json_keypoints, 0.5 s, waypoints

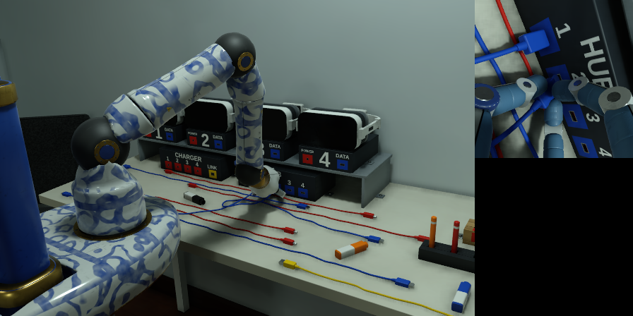R 636 -26 35, 81 26 -52, 51 -75 42, 11, tips 0 -16 146, 6 3 143, -15 8 147. Base. Camera -520 -771 612, 75 57 -33, 58 -81 -6
{"arm": {"points": [538.9, -57.3, 97.6, 628.5, -14.9, 28.2, 644.0, -37.9, 41.0], "thumb": [0.0, -15.6, 146.2], "index": [6.2, 3.3, 142.9], "middle": [-15.2, 8.2, 146.7]}, "base": [0.0, 0.0, 0.000]}

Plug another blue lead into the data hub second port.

{"arm": {"points": [545.0, -51.6, 97.4, 639.9, -20.7, 30.0, 648.9, -36.6, 38.4], "thumb": [1.0, -6.7, 141.7], "index": [2.7, 1.8, 140.3], "middle": [-5.2, -2.5, 140.1]}, "base": [0.2, 0.0, 0.000]}
